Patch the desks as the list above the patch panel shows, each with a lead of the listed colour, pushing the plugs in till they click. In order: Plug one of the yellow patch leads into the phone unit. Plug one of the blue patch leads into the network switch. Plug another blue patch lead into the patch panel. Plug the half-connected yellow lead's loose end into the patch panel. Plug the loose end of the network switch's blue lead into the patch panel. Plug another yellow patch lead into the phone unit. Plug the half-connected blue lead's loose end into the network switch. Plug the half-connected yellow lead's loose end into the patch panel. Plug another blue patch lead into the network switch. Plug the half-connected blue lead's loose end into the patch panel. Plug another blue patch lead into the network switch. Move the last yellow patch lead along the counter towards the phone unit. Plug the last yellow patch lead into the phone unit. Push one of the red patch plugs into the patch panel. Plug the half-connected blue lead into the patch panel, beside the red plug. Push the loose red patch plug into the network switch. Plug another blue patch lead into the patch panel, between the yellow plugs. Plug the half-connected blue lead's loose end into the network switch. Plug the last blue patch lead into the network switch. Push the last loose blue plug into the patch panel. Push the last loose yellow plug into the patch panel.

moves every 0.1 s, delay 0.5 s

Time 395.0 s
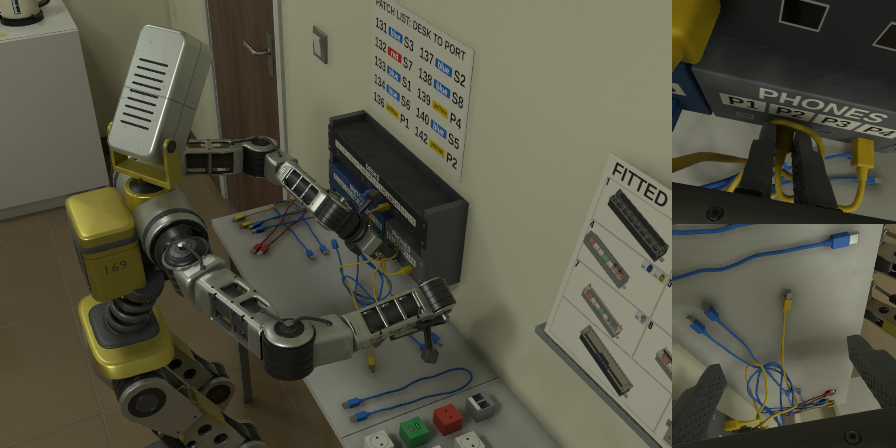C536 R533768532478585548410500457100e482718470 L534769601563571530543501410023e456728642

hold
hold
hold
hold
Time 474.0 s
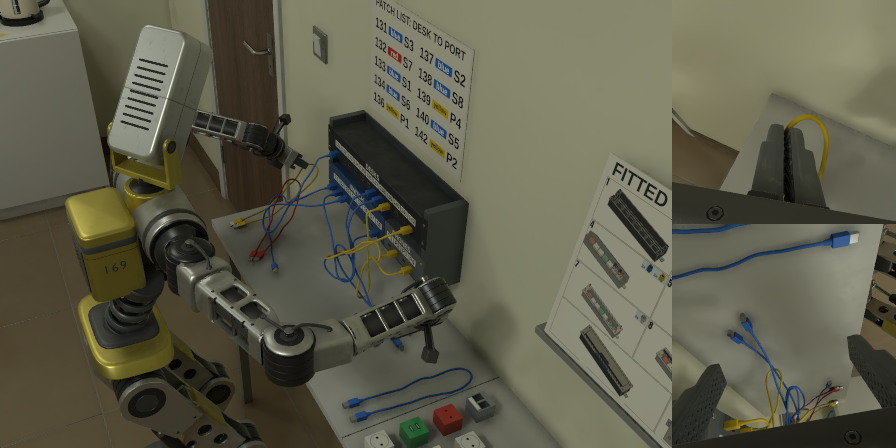C536 R533768532477585548410500457100e482721470 L478774719552567553566507426004e379726700

L500457508509490508500
L500461507508491507500
L500469505506493506500
L499478504505495504500
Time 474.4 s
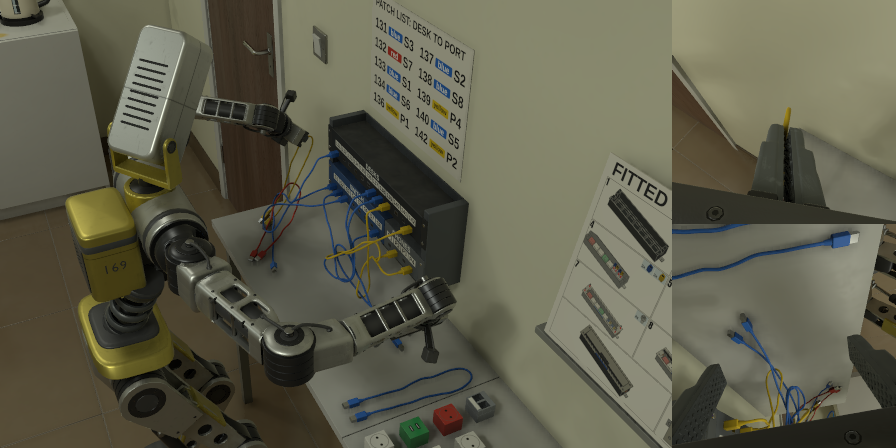C536 R533768532477585548410500457100e482721470 L478756723538562568575522438004e385721700

L499488502
L500496501501499501500
hold
hold
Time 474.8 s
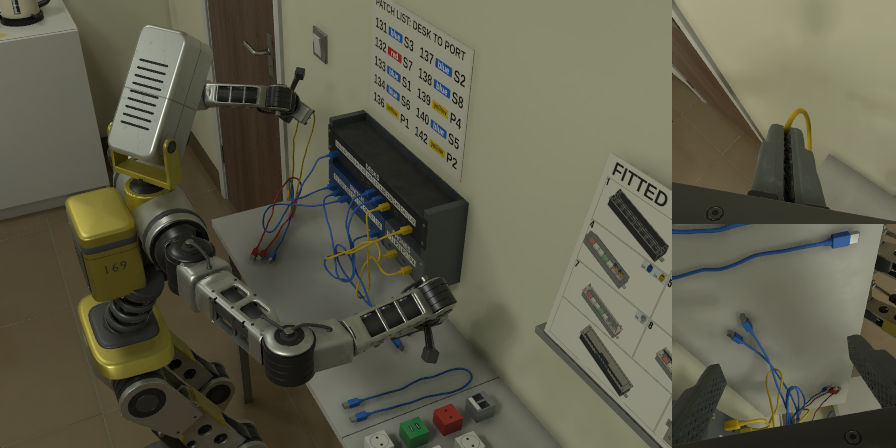C536 R533768532477585548410500457100e482721470 L478737726520556581579539453004e397714699

hold
hold
hold
hold
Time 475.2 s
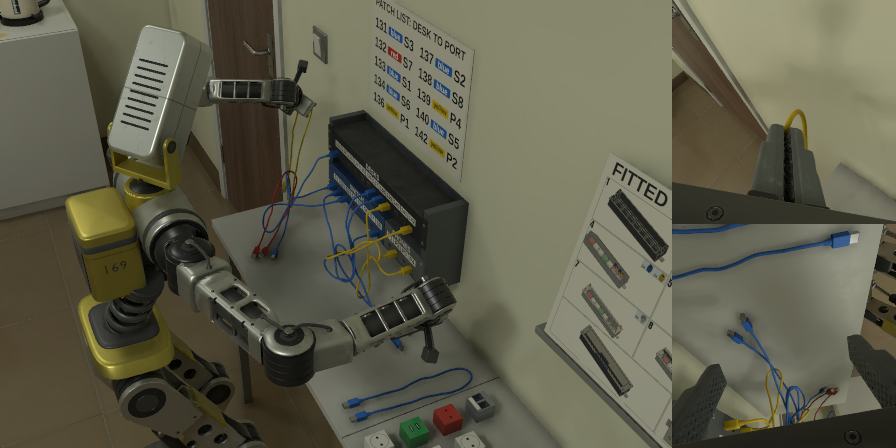C536 R533768532477585548410500457100e482721470 L478734727517554582580542456004e399713698

hold
hold
hold
hold
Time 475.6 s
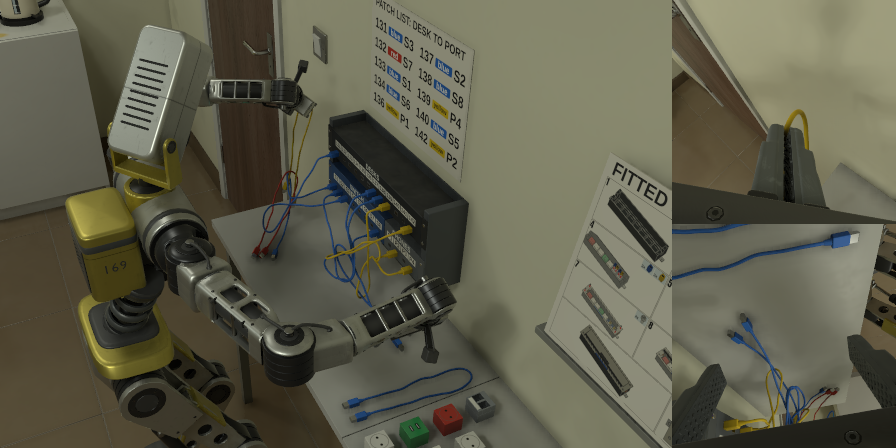C536 R533768532477585548410500457100e482721470 L478734726517554582580542456004e399713698

hold
hold
hold
L501500499499505499500
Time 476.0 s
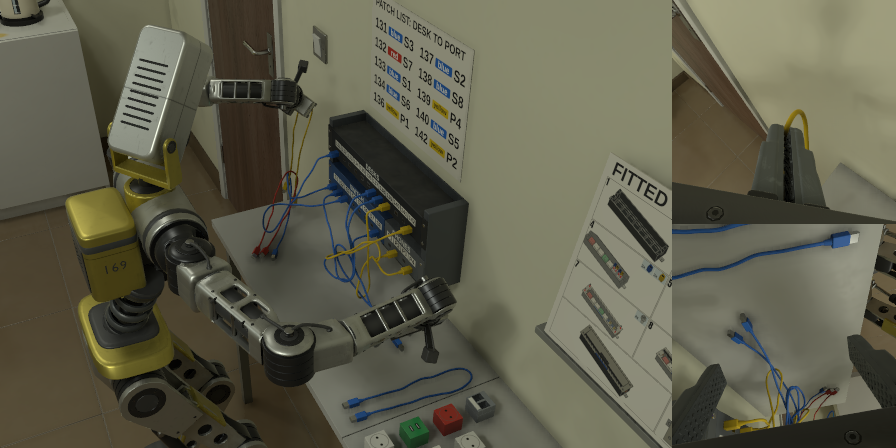C536 R533768532477585548410500457100e482721470 L478734726517554582580542456004e399713698

L502500498498511498500
L502500496497517497500
L502499495496521497500
L503499494495524496500
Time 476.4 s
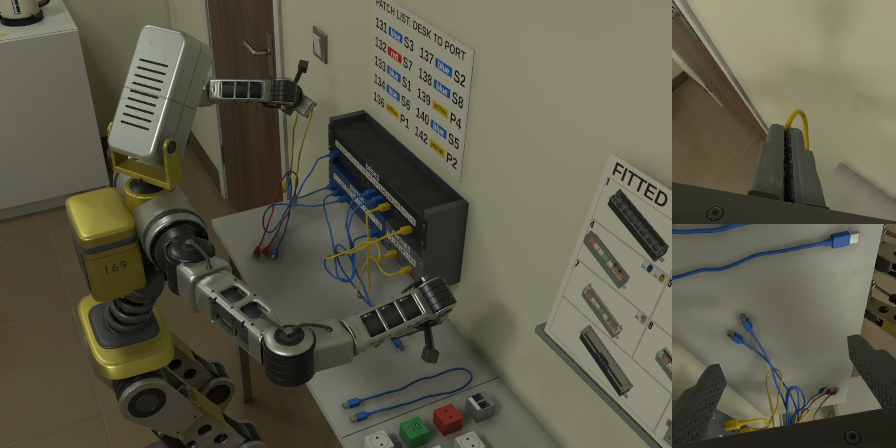C536 R533768532477585548410500457100e482721470 L478734726517554582580542456004e399713698

L503499492494526496500
L502500492494528497500
L501500491494528498500
L501499491493528499500
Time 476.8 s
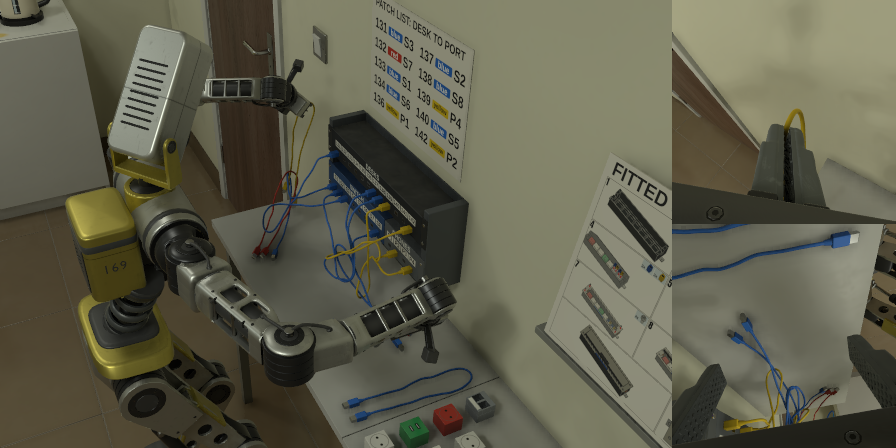C536 R533768532477585548410500457100e482721470 L479734725533556576571538441004e393714699

L501499491493528499500
L500499490493528500500
L499499490493527501500
L498498490493528501500
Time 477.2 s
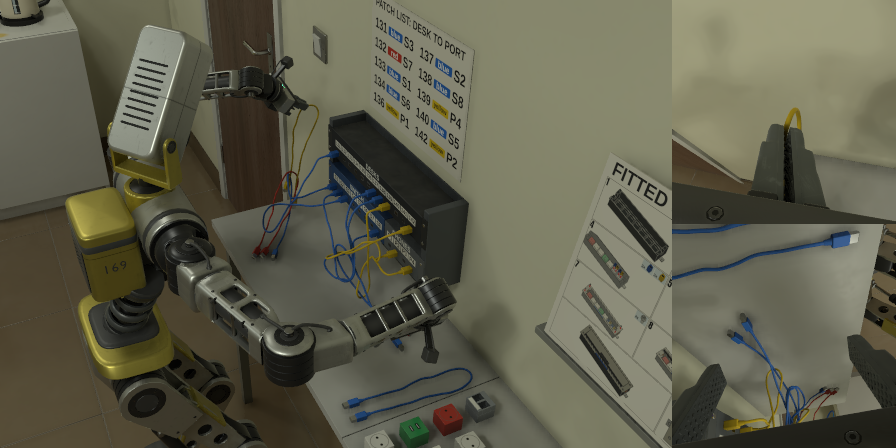C536 R533768532477585548410500457100e482721470 L480734722561559552544529415004e377716700

L497499489493528502500e509498501
L497499489494528503500e516496502
L497498489495528503500
L496499489495528503500
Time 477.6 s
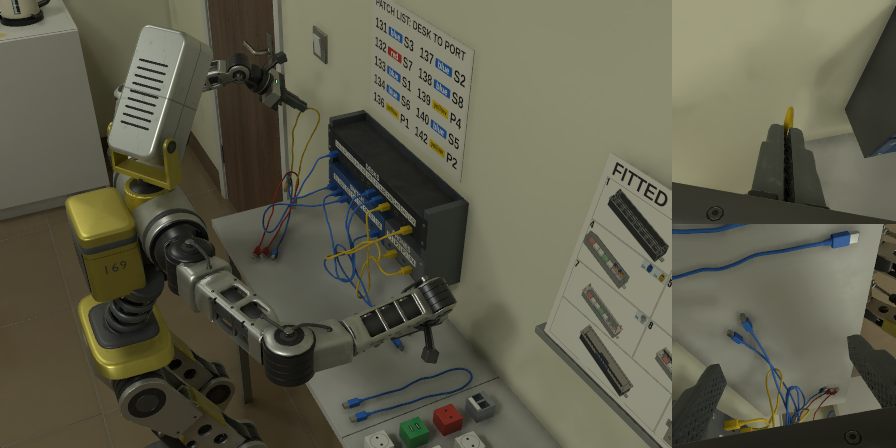C536 R533768532477585548410500457100e482721470 L480733718576563517506519402004e369718699

L495498490495525504500
L498496492497517503500
L503494494500508501500
L507492497502495499500
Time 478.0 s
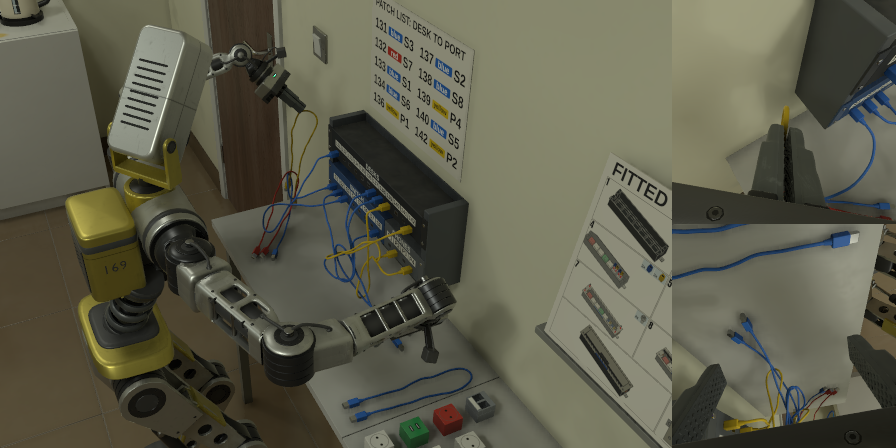C536 R533768532477585548410500457100e482721470 L479733714573565479466509406004e373717699

L511489500504484497500
L513488502506477496500
L515487502507474496500
L515487502508473496500
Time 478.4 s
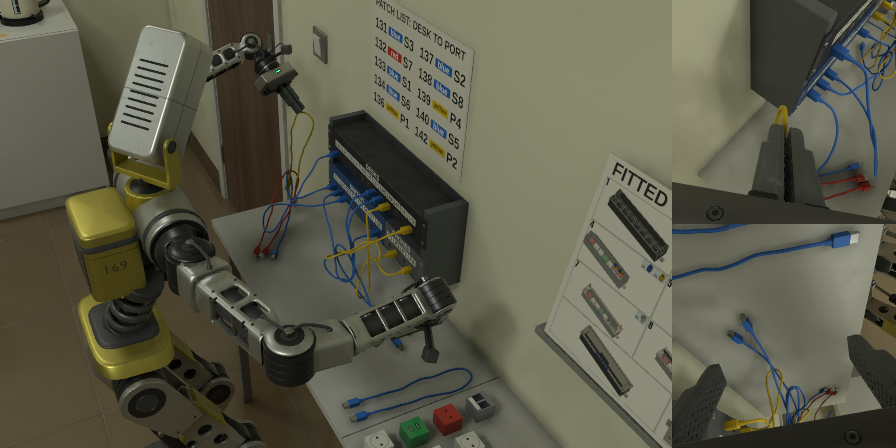C536 R533768532477585548410500457100e482721470 L478731710560566455439502421004e384716700

L514486503508473497500
L513486503508473498500
L511485501507474499500
L507483498505477499500
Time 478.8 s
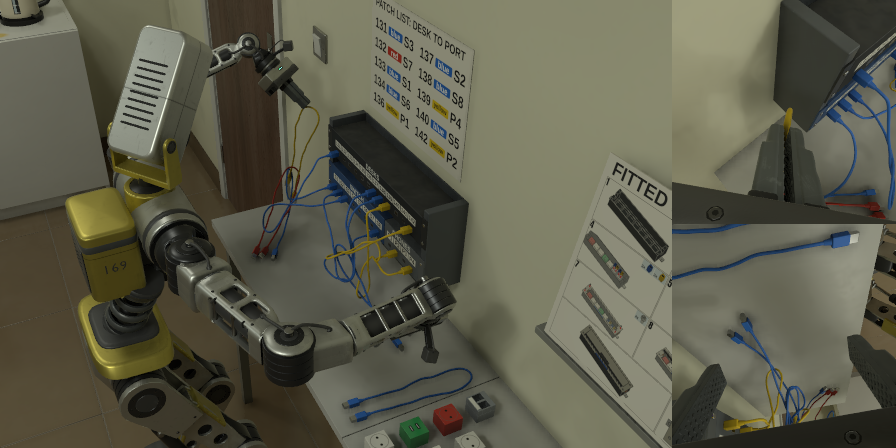C536 R533768532477585548410500457100e482721470 L482727710571566476460510409004e380715700

L503479496502481498500e512485498
L499477492498487497500
L495476489495492497500
L494479489494497497500
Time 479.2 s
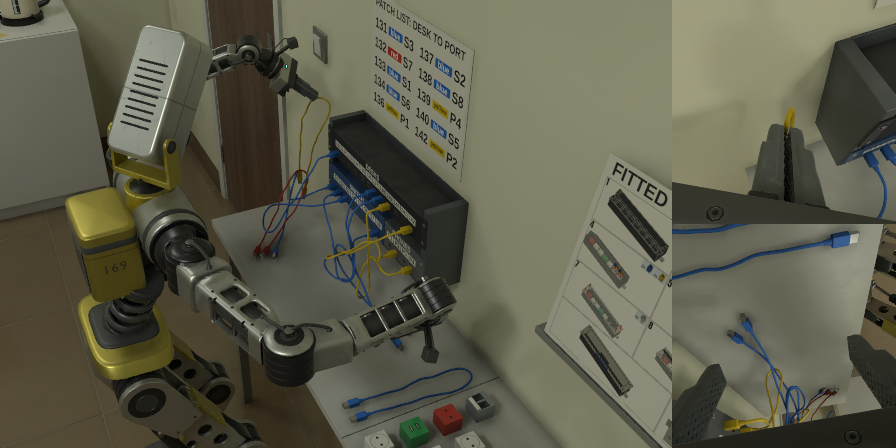C536 R533768532477585548410500457100e482721470 L488721711576564513499522403003e379712700

L495484491494499498500
L496491495
L499497498499500499500
hold
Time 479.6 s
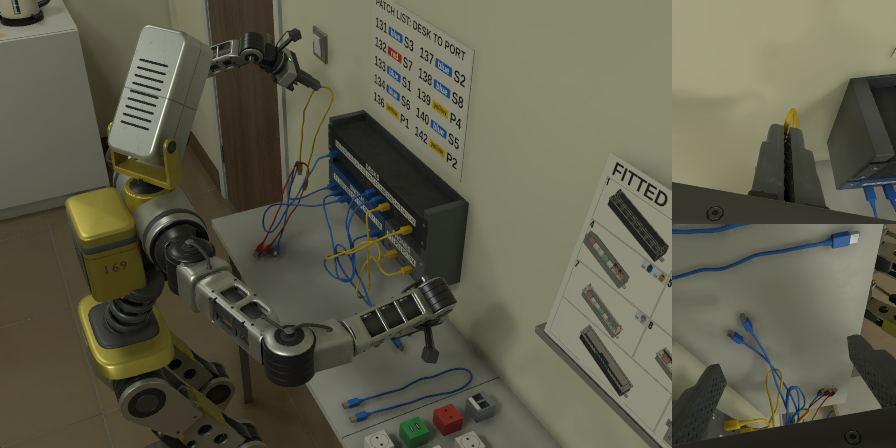C536 R533768532477585548410500457100e482721470 L489712708572561532523523405003e383707699

hold
hold
hold
hold
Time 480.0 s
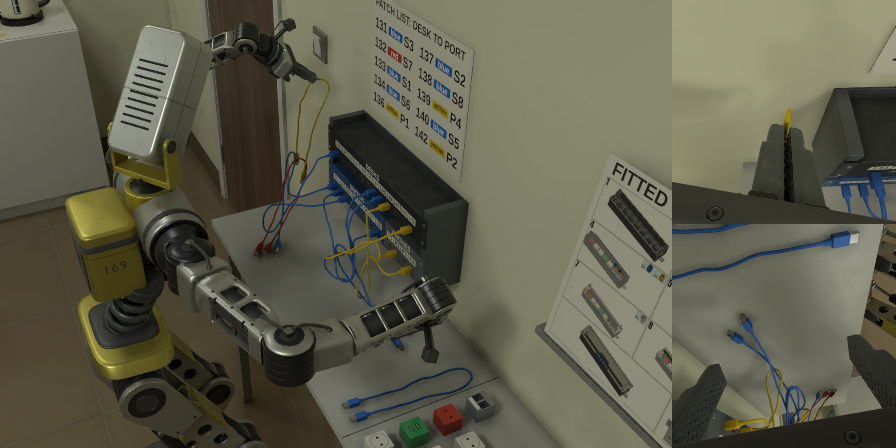C536 R533768532477585548410500457100e482721470 L487706705573561530525516405003e383705699

hold
hold
hold
hold
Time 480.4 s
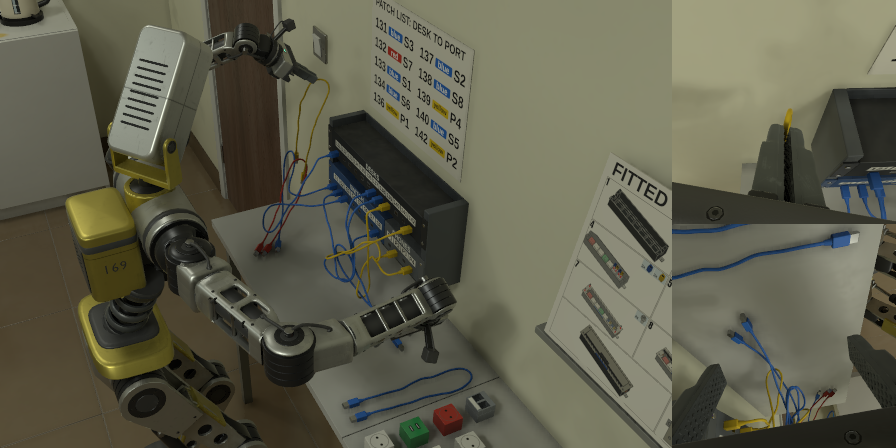C536 R533768532477585548410500457100e482721470 L487706705574561530525516405003e383705699

hold
hold
hold
hold
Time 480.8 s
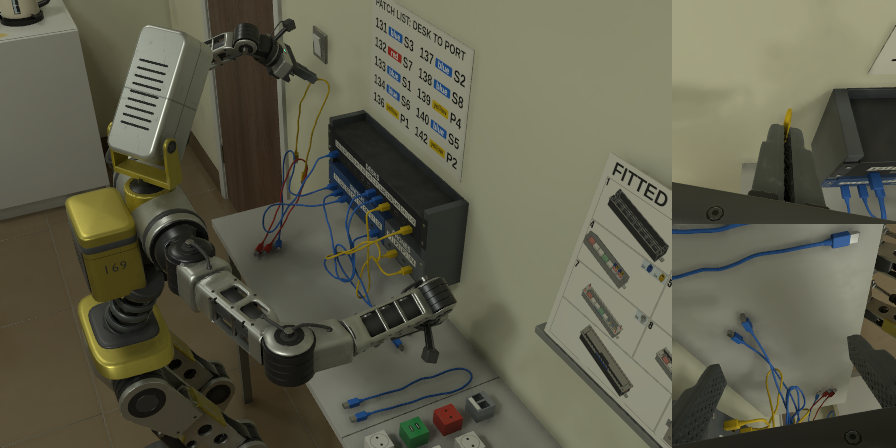C536 R533768532477585548410500457100e482721470 L487706705574561530525516405003e383705699

hold
hold
hold
hold
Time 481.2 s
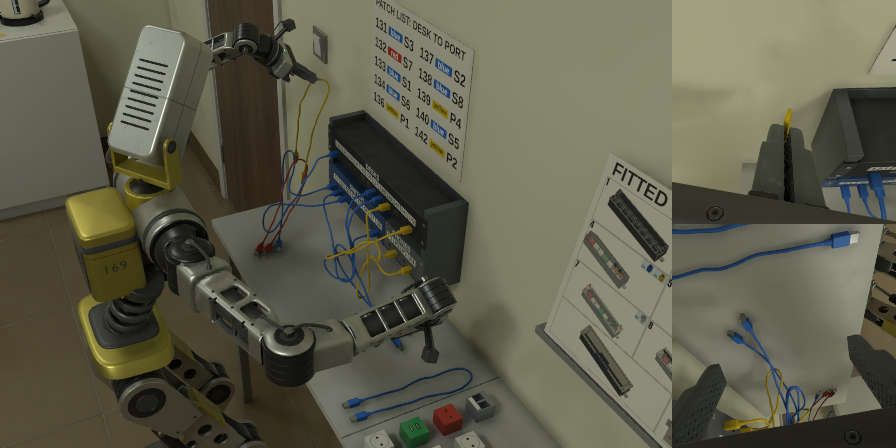C536 R533768532477585548410500457100e482721470 L487706705574561530525516405003e383705699

L498502506
L497505512501499500500
L493507516501497499500
L489506516501496499500
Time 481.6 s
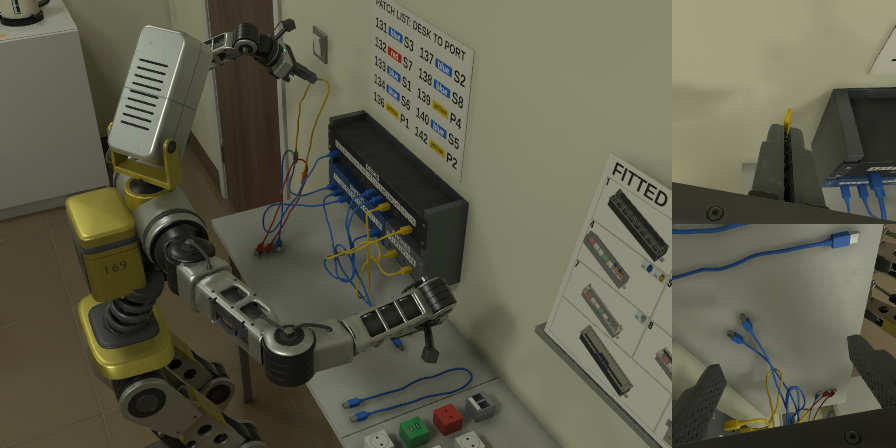C536 R533768532477585548410500457100e482721470 L487706705574561530525516405003e383705699

L483501512499496500500
L479495505497496500500
L479488494496497499500
L481483485495498499500
